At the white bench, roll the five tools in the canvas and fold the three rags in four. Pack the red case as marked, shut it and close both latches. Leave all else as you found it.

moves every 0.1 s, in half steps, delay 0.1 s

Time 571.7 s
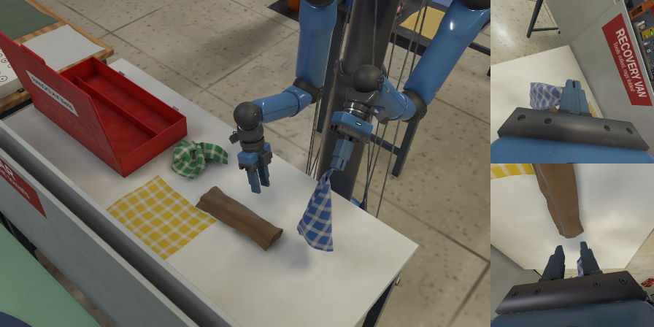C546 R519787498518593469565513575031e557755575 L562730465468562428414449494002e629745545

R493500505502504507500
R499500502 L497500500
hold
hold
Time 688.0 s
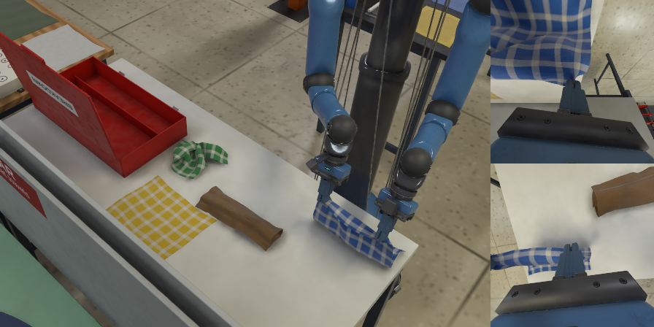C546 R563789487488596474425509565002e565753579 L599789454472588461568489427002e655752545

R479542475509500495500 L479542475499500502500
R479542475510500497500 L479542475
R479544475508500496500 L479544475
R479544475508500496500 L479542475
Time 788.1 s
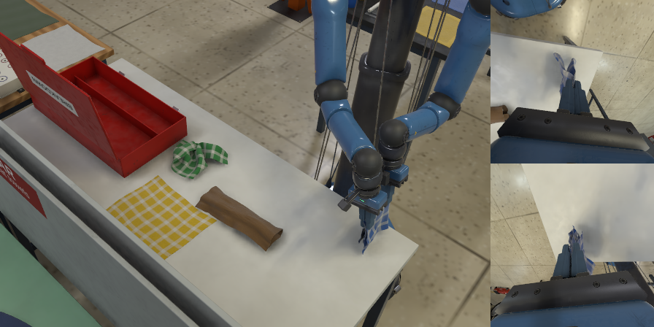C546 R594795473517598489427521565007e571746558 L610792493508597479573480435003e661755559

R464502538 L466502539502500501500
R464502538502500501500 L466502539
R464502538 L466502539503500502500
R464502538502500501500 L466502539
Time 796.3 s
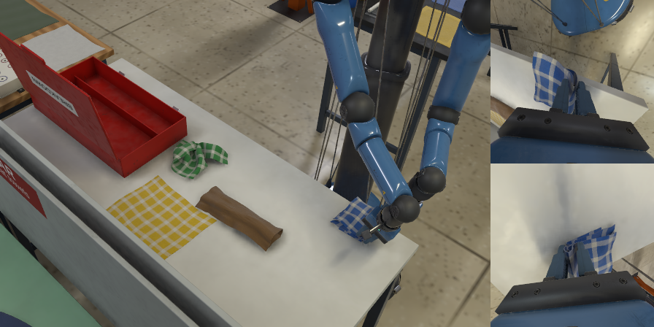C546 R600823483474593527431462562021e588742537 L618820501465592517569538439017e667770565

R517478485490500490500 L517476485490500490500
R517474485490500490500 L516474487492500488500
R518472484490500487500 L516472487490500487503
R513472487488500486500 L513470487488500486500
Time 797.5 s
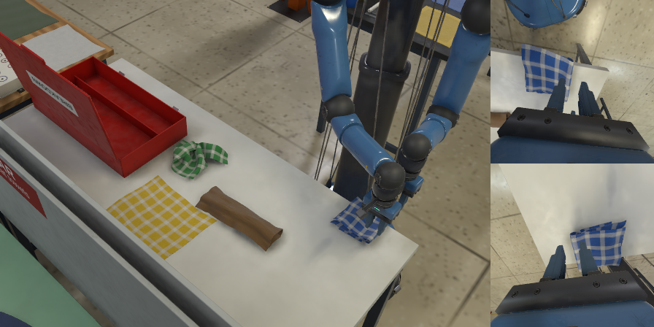C546 R604806478504600500425503566028e578757553 L620803496496599491575497433027e666770564

L500498500498500499503
hold
hold
hold
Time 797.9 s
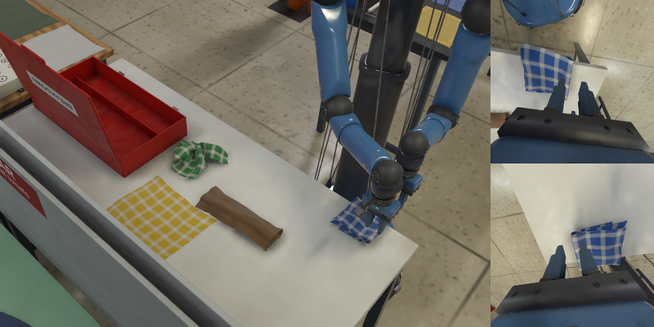C546 R604805478505600500425504566028e578757554 L620802496497599489575495433028e666770564

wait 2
R502496501 L500494500
R502482501e499486502 L500482500e498486499
R500466500e499468502 L500466500e500468500
R500454500e500458500 L500454503e498458499
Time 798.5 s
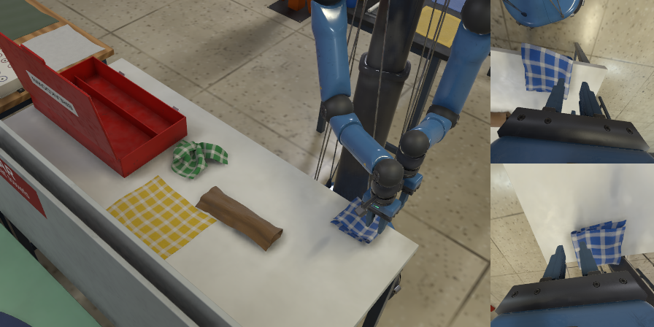C546 R604804478505600500425504566028e578756554 L620800496497599489574495433030e666769564

R499450502e500460500 L500450503e497458498
R500454500e500460500 L500454500e497460498
R500462500e499462502 L500462500e500460500
R500474500e499462504 L500476500e502460504
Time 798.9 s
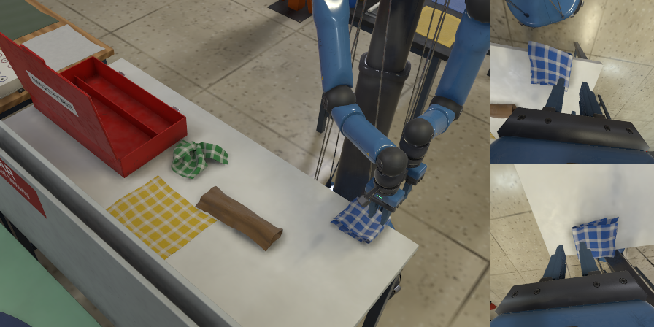C546 R604793478505600499425504566028e578747554 L620790496497599489574495433030e666760563

L500492500
hold
hold
hold
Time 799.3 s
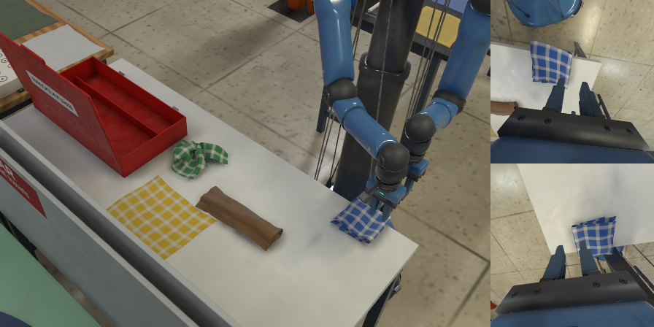C546 R604790478505600500425504566028e578742554 L620787497497599489574495433030e666755564

hold
R488496503496508499503 L497498498498508499500
R472496506494516498500 L493496492497516495500
R458496510494524498500 L492496488495522493500
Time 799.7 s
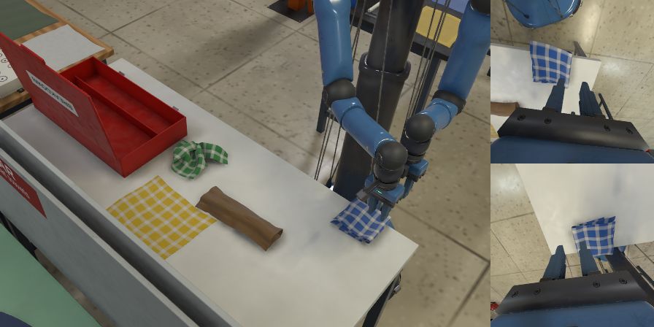C546 R602790478506600497428506569028e577743555 L620787496497599489572494430030e666755564

R450494511493528497505 L490496487495526493503
R446492510491528495500 L490498487495528493500
R448492510493530497500 L490498487493528492504
R450494511493530497500 L488496486493528492500
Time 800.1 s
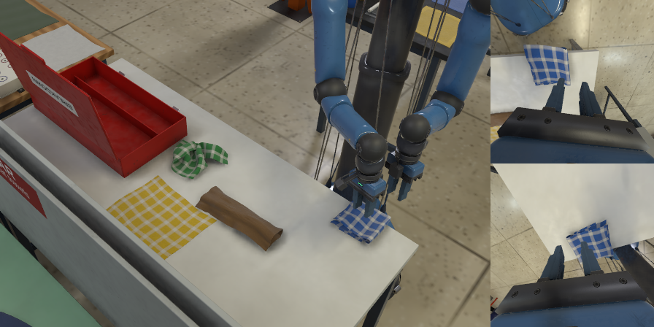C546 R591788480508599490445513582033e572747562 L618786493500599485556488418030e664755562

R448494510491528498500 L490496484495528493505
R446494510491528498500 L491498485495528493500
R447494512493530497503 L490498487495530493500
R455494518494530498500 L490498487494530495500
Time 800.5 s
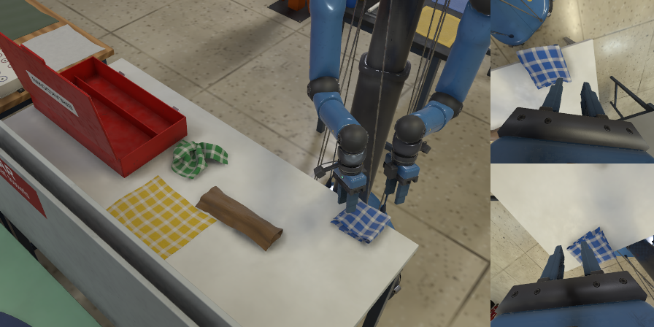C546 R579787483507598482465519592033e568750569 L616786490502598481535481408036e662755560

R464496523494530501500 L489498488494528498500
R467498525494530501500 L489498488494530498500
R467498525494530501500 L489498488494530498500
R466498527496530502500 L489500488494530498500
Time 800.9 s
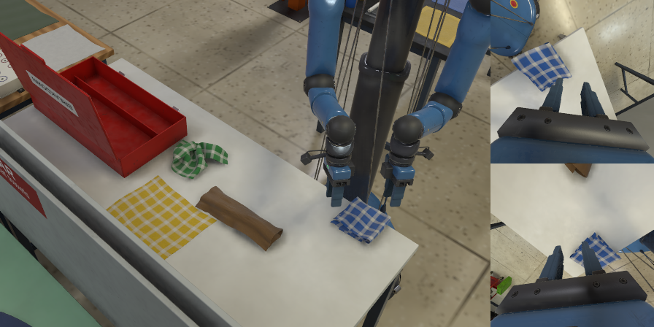C546 R570786488503597476487524596036e565752577 L613785487499597476513477404036e662755559

R464498525497530500500 L487500487496530499500
R464498525496530499500 L489498488497528498500
R464498525494530501500 L489498488495528496500
R467498525494528501500 L489500488494528498500
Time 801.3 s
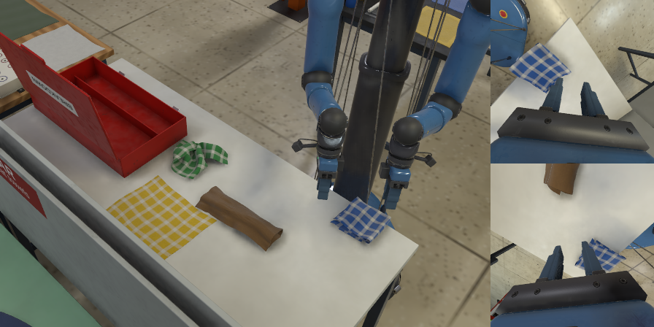C546 R562786493497596473510527596036e564754584 L610785484495596474490473404036e661754558

R471498523497526500500 L492500491496526499500
R478498518497522500500 L493500492496520499500
R483498515497516500500 L494500495497516498500
R489498507499508502500 L497500498
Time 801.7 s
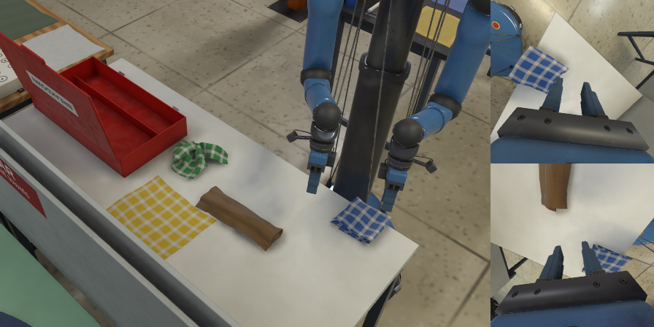C546 R557786498491595471528530591036e564755590 L608785482492596472473470408036e661754558

L498498499500502500500
hold
hold
R502500501
B499496497
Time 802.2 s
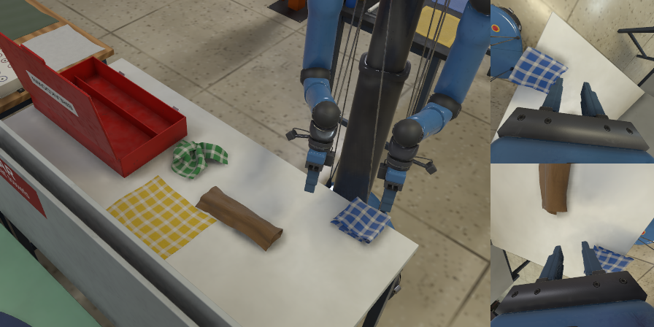C546 R556785498490595471530530591036e564755591 L608785482491596472470470409036e661754557

B498489492
L499500502 B497482486
B496475481
B494468476
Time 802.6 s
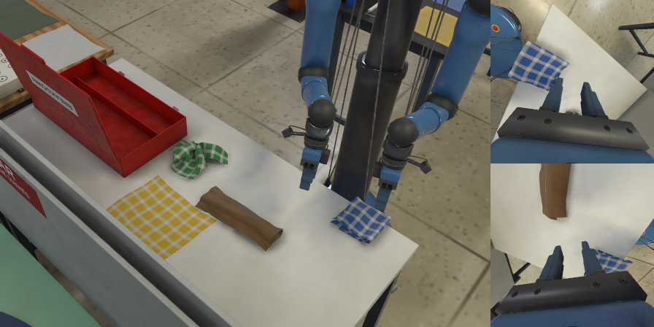C546 R551785502489595472531530590036e560755595 L603785483490596472469470410036e656754559

B492462471
B491458467
B491455465
B490452463
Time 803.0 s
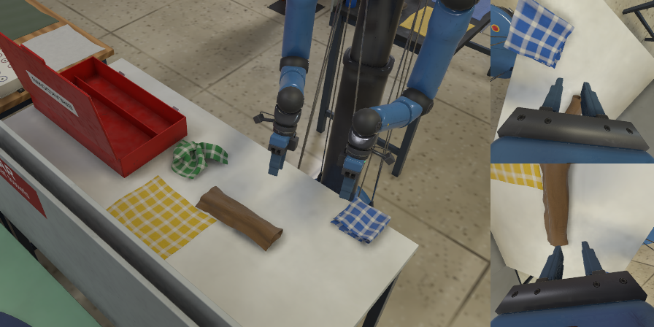C546 R527786517487595473539530587036e545755608 L577786494488596473461471413036e638754564

B490450461
B490449460
B490450461
B489451462
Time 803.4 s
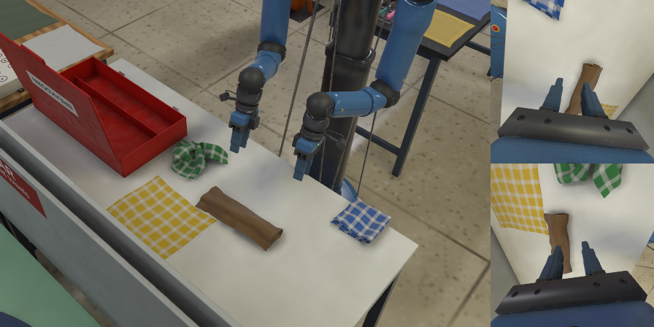C546 R494786544484595474551530581036e523755635 L541785514485596475449470419036e608754577

B490454464
B491458467
B493462471
B494467475
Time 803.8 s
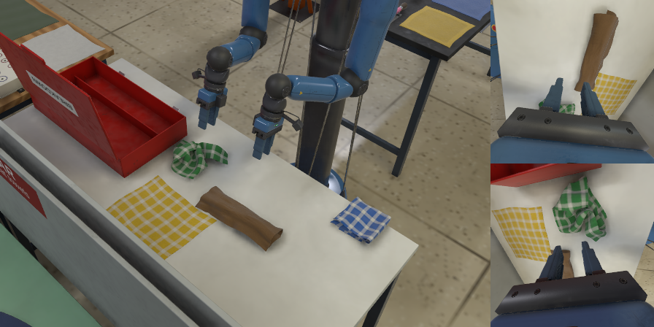C546 R473786566481595476558530575036e513755650 L517785533482596476442470424036e592754586

B495473479
B496480484
B498487490
B499495495
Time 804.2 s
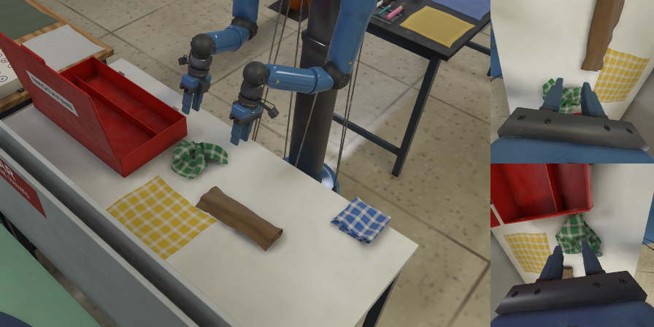C546 R460786583480595477563530571036e505755664 L502785546481596477437470429036e580754594

hold
hold
hold
hold
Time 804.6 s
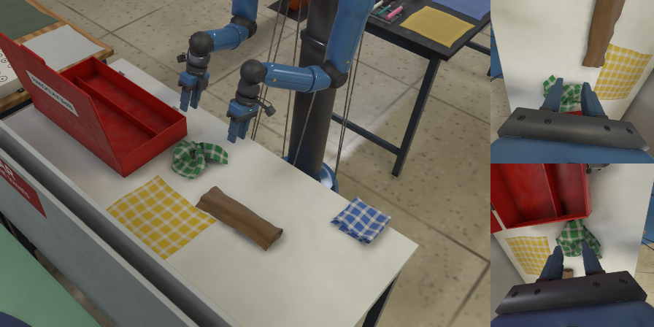C546 R460785584479595478564530571036e505755665 L501785547480596478436470429036e579754595

hold
hold
hold
hold
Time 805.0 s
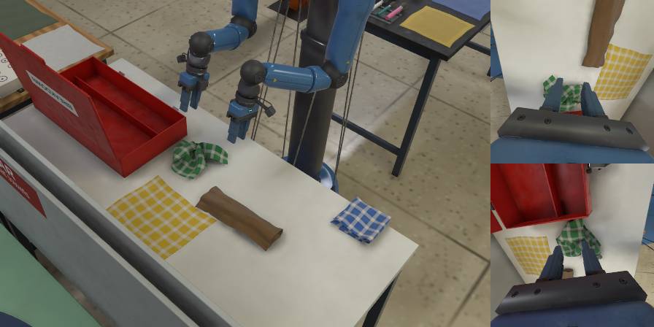C546 R459786584479595478564530571036e505755665 L500785547481596478436470429036e579754595

hold
R507502503 L498512503502508497500
R514506511501500498497 L491526511504516495500
R520508516502500497500 L488536516505522494500
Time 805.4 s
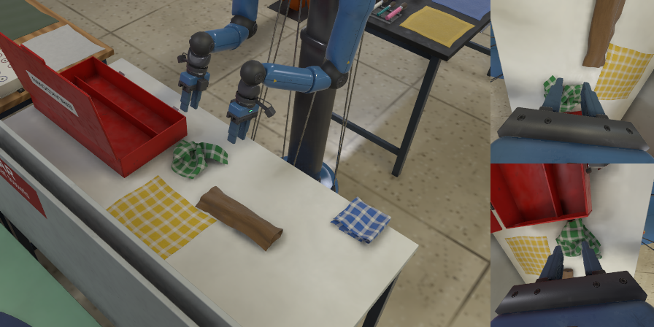C546 R460786584479595478564530571036e505755666 L500787547481596479434472430036e579754595

R525510517504500495500 L488544518507526491497
R525510517504500495500 L488546518509528489500
R525510517504500495500 L486546517509530492500
R526512516 L488544516507530491500
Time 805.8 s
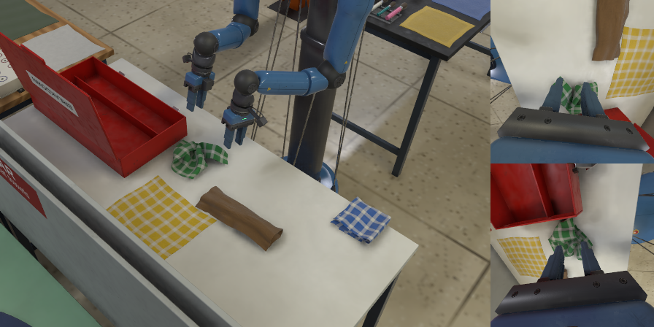C546 R465788588482596480565527571033e507755669 L497796551484598487420480443036e577754594

R524514514504500498500 L488542516506530489500
R522514515505500497500 L486542517506528489500
R521514512 L489540517504528488500
R521514512502500497500 L489536514504526488500
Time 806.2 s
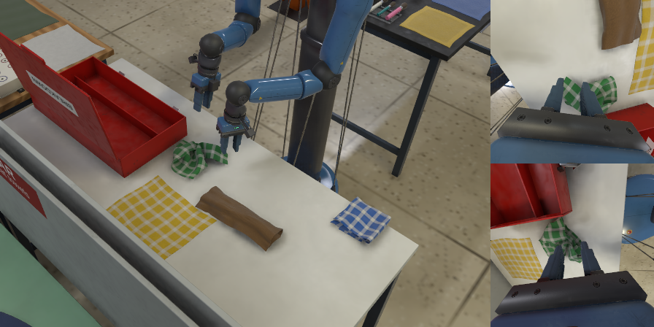C546 R471791592484597483565523572033e508755674 L494807555491600496407491465033e570753592

R518512512502500497500 L490532512504524488500
R515510510502500497500 L491526511502520491500
R511508506 L494520508502514494500
R506504502 L498510506502508497500
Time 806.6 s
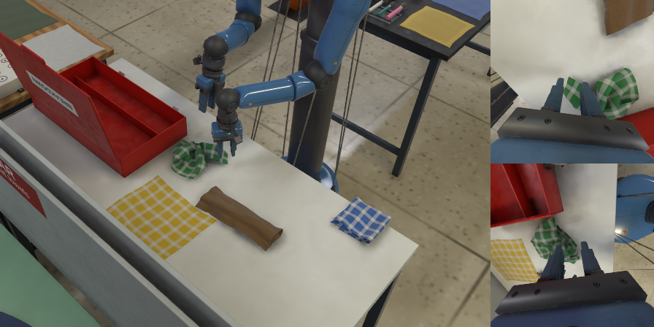C546 R474794594486598485566521573033e509755676 L492813558499600499402498480033e566752590

L499502502
R502500501
hold
hold
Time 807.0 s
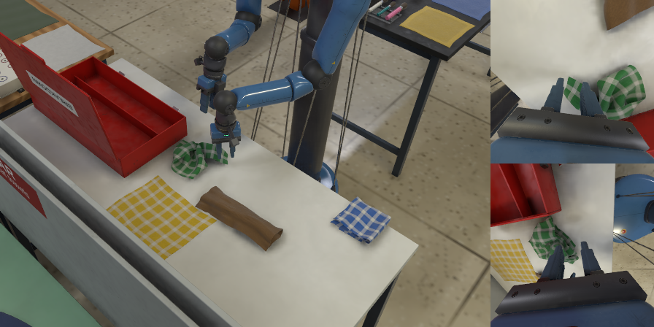C546 R475794594486598485566520573033e509755676 L492815558500600500401500483033e565751590

hold
hold
L499500502
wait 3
L499504502500508500500
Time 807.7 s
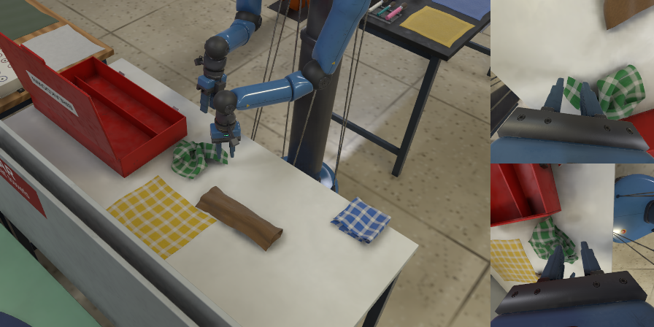C546 R475794594486598485566520573033e509755676 L492815558500600500401500483033e565751590

L495510503500516500500
L493516505500522500500
L492520507500526500500
L491520505499528502500
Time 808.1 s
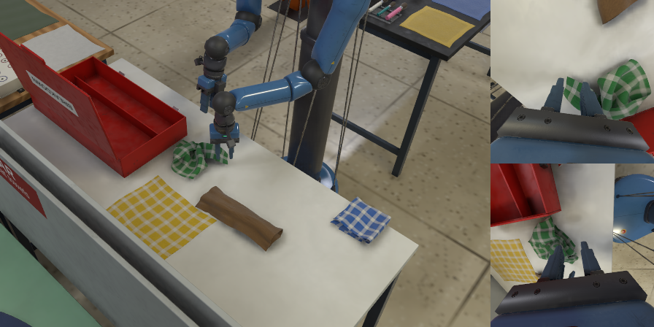C546 R475794594486598485566520573033e509755676 L491817559500600500400500494033e564751590

L492520507497528500500
L494524508498524499500
L495526506500518500500
L498522503502512501500
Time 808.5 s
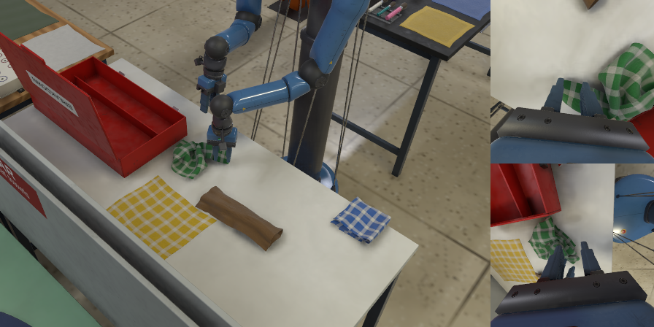C546 R475794594486598485566520573033e509755676 L489822561500600499401500515033e562751590

L499516502500508500500
L499510502
hold
L502502501500500500503
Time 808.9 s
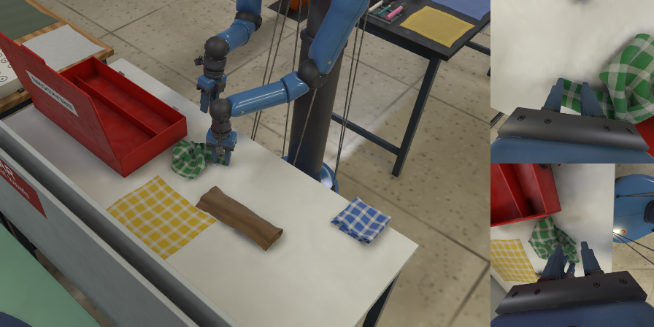C546 R475794594486598485566520573033e509755676 L488826561500600500402500521033e561750589

hold
hold
hold
hold
hold
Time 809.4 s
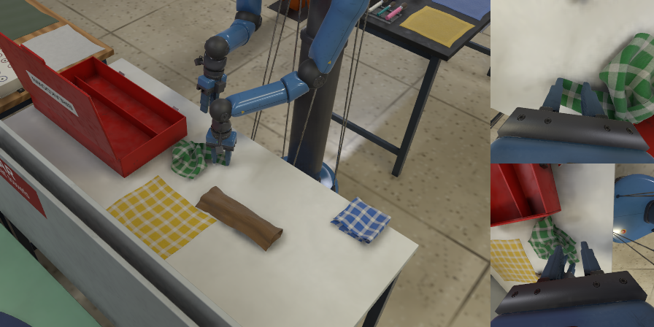C546 R475794594486598485566520573033e509755676 L488826561500600500402500522036e561750589

hold
L501504498
hold
L502504501500498500494
hold
L501504498500500500492
L503504500500500500490
L503504500
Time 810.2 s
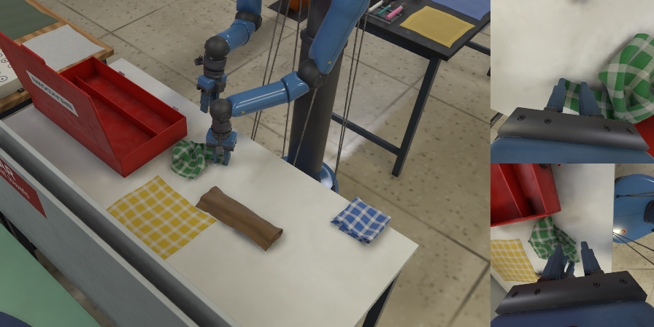C546 R475794594486598485566520573033e509755676 L488826561499600500402499521028e561750589

L503504500500500497509
hold
hold
hold
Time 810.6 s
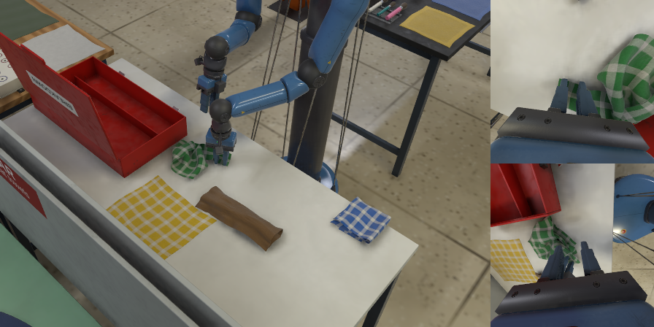C546 R475794594486598485566520573033e509755676 L488826561500600500402500521020e561750589

hold
hold
L502506501
L502506501500500500494
hold
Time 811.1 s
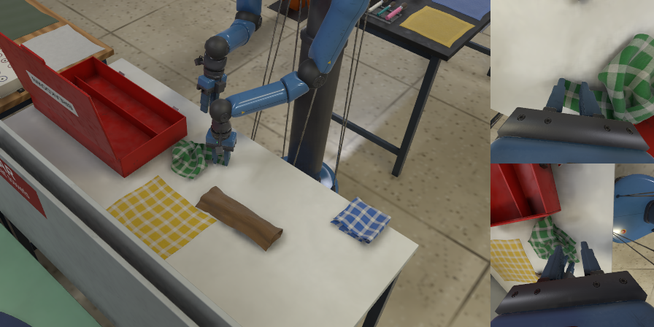C546 R475794594486598485566520573033e509755676 L488826561499600500402499521029e561750589

hold
hold
hold
hold
L504506501500500497495
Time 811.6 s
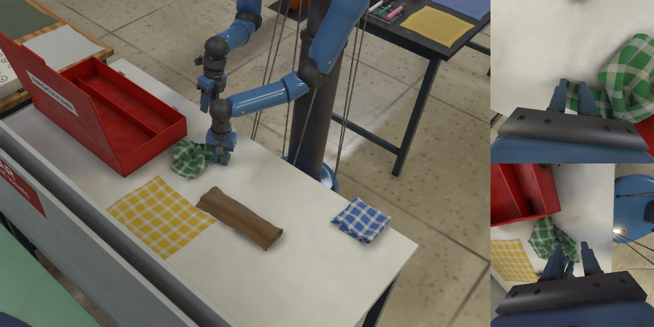C546 R475794594486598485566520573033e509755676 L488826561499600500402499522024e561750589

hold
hold
hold
L504506501498498499495
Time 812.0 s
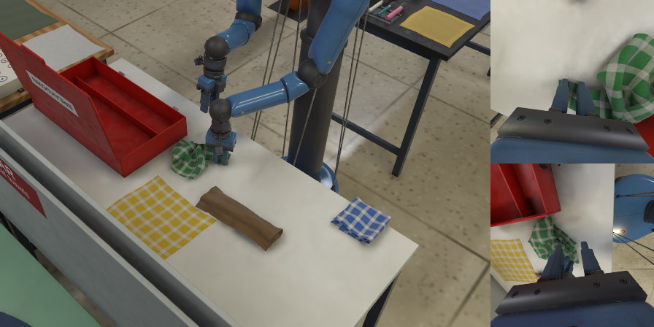C546 R475794594486598485566520573033e509755676 L488826561499600500402499522019e561750589

hold
hold
hold
L506506499501500498495
hold
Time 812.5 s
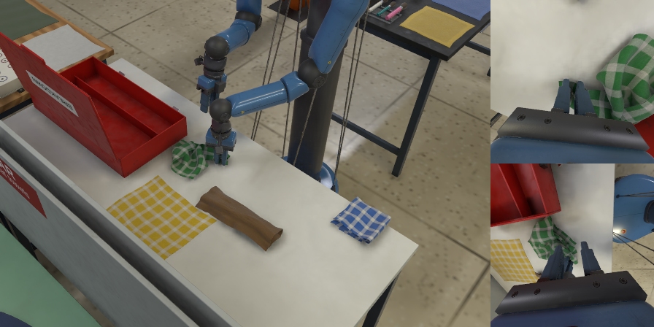C546 R475794594486598485566520573033e509755676 L488826561499600499402499521014e561750589

hold
hold
L504506501498500499497
hold
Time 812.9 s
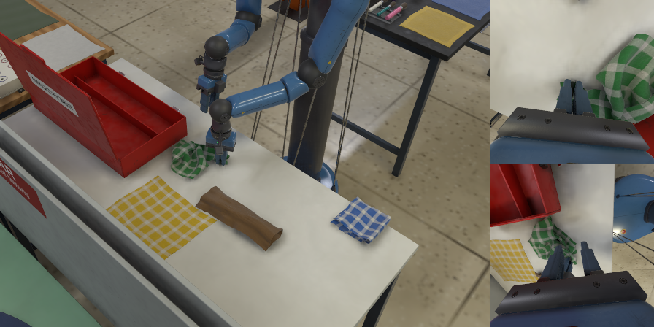C546 R475794594486598485566520573033e509755676 L488826561499600500402499521004e561750589

L504506501500500497504
hold
L504506501500500500495
hold
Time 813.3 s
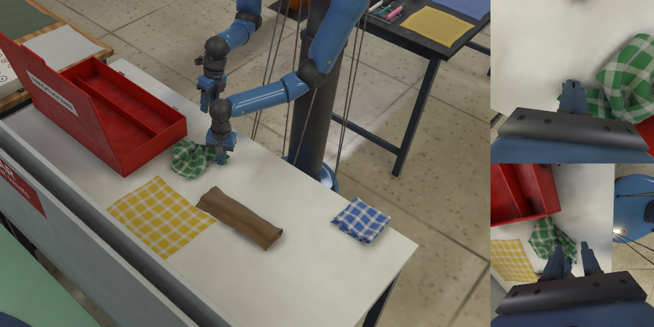C546 R475794594486598485566520573033e509755676 L488826561500600500402500521004e561750589

hold
hold
hold
hold
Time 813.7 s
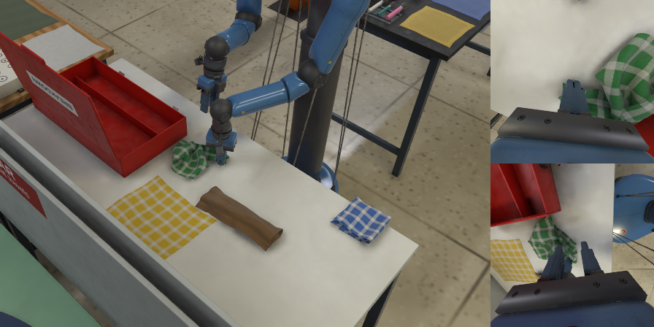C546 R475794594486598485566520573033e509755676 L488826561499600500402499521002e561750589

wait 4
R500504497501502498500 L507498495500494497500
R501508496502506497500 L513488490500490497500
R499510494505510497500 L515478484501488498500
R501512493505512497500 L515472481501484498500
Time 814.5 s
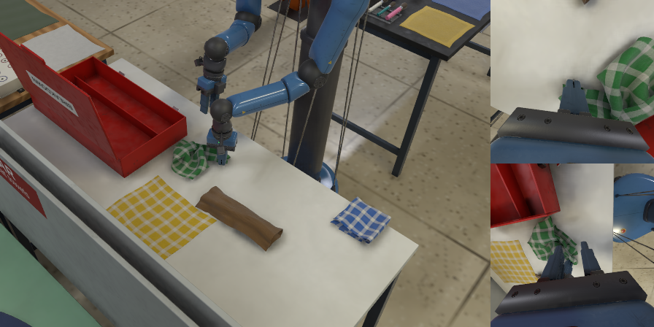C546 R475795594487598486567519571033e509755675 L489825560500600499402500518002e562751589

R503514493505512494500 L516470480500482500500
R503514493505512494500 L519470479500484500500
R503512493504510495500 L520474478501482498500
R503512493504510495500 L520478475501480498500
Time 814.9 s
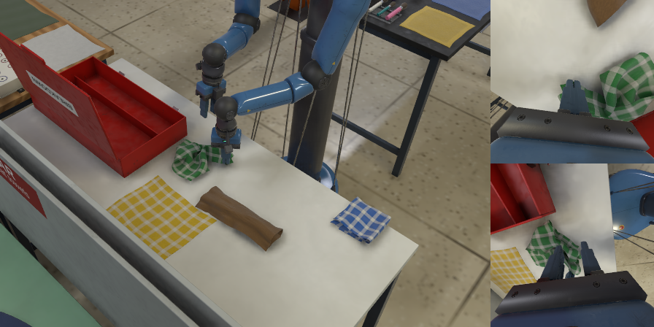C546 R476798592490599491575513565033e508755671 L493819555500600500400500505002e565751589

R503514490502510497500 L521484473500480500500
R504514488502508497500 L522490472500480500500
R504514488502508497500 L524490470498478499500
R504514488502508497500 L527490470498478499500
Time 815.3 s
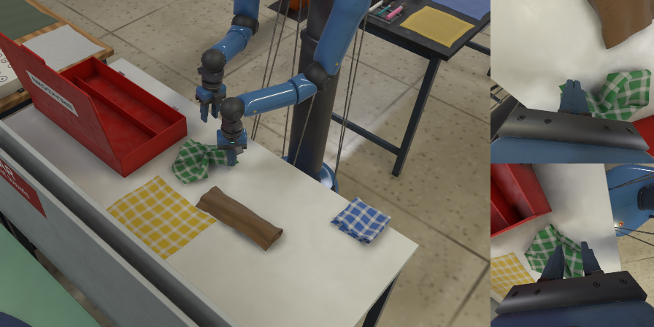C546 R476801590492600494579509560033e506755668 L498815549500600501400500490002e567752588

R506512487501508498500 L527490470500480500500
R506512489501508498500 L525492472500480500500
R505512491502508497500 L522492472500480500500
R503512490501506496500 L520492475500482500500
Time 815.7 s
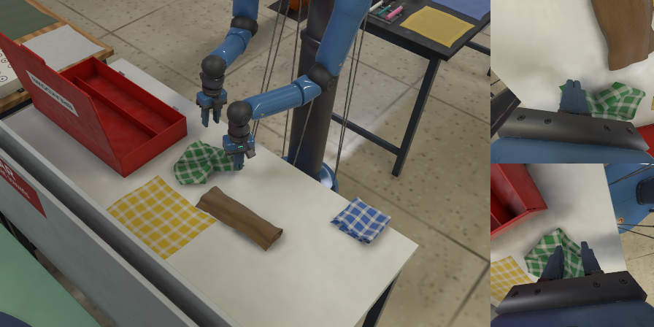C546 R478805587494600497584507554033e505755664 L504813542501600501404501472002e570752587

R503510490500504497500 L516492480500484500500
R502506494501504498500 L514494486498488499500
R502502497 L509498492
L501500498500498500500
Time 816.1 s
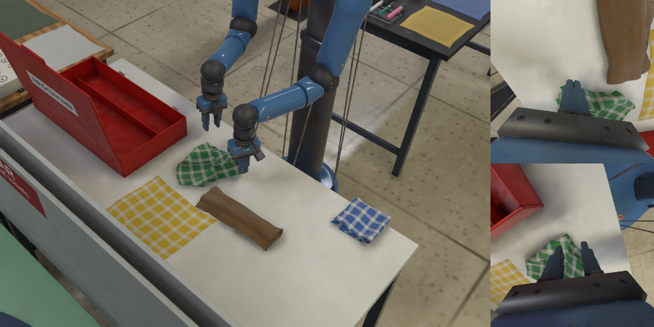C546 R478807585496600498585505552033e505754662 L507811538501600500407501462002e570752586

R500500500
L500498500
hold
hold
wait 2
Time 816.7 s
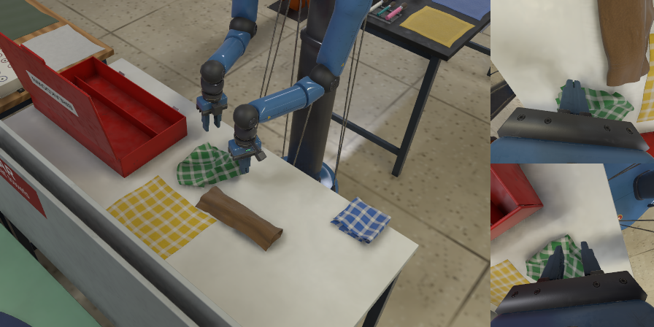C546 R478807585496600498586505552033e505754662 L508811538501600501408501462002e571752586

R506500499500508500500
R510502497501518498500
R514504496500524497500
R518504494500530497500
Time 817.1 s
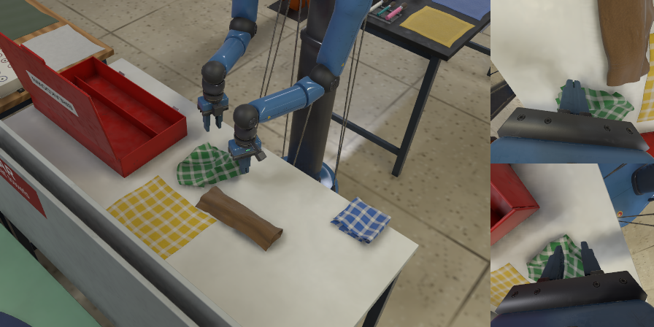C546 R480807585497600499590504543033e505754662 L508811538501600500408501462002e571752586

R518504494501532498500
R516504492501532498503
R518504494500532497500
R517504495500530497500
